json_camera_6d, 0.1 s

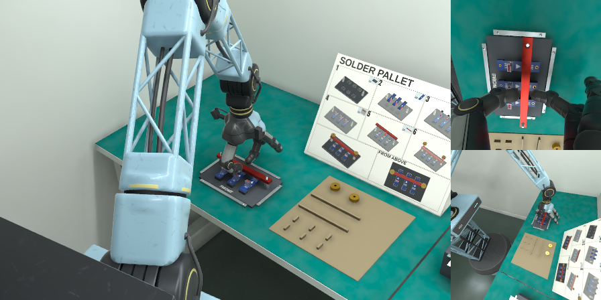R 51 43 1558, 6 79 61, 68 -48 56, 20, tips 0 -23 158, 30 115 165, 0 19 161, -30 116 164. Camera 1022, -6 -79 -61
{"arm": {"position": [0.051, 0.043, 1.558], "rotation": [-0.732, -0.378, 0.567, 0.679, -0.476, 0.559], "gripper": 0.020, "thumb": [0.000, -0.023, 0.158], "index": [0.030, 0.115, 0.165], "middle": [0.000, 0.019, 0.161], "ring": [-0.030, 0.116, 0.164]}}

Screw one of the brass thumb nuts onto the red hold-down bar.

{"arm": {"position": [0.051, 0.043, 1.558], "rotation": [-0.732, -0.378, 0.567, 0.679, -0.476, 0.559], "gripper": 0.029, "thumb": [0.000, -0.027, 0.158], "index": [0.030, 0.124, 0.158], "middle": [0.000, 0.024, 0.160], "ring": [-0.030, 0.123, 0.159]}}
